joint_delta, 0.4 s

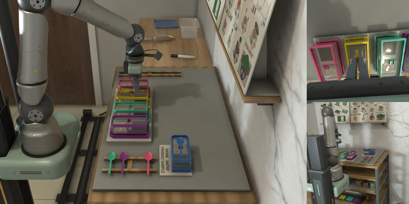R joints -12 3 15 122 -2 55 27, 380 163 98, 1 0 -100, 0 -100 0, 5. Torso joints 417. Base. Camera 457 -1049 799, -1 85 -53, 100 1 0

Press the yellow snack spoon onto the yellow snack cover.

R503510499506505486493495
